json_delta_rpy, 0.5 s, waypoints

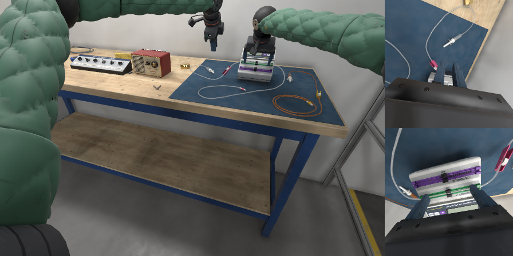R 1072 198 998, 50 8 -86, -16 99 0, 98. L 1005 391 1057, 50 8 -86, 85 14 50, 17. Camera 140 46 1257, 72 38 -58, 47 -88 0

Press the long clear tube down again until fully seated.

{"right": {"position": {"x": -34.6, "y": -19.5, "z": 63.0}}, "left": {"position": {"x": -0.3, "y": -0.2, "z": 0.4}, "rotation": {"roll": 0.0, "pitch": 0.1, "yaw": 0.0}}}
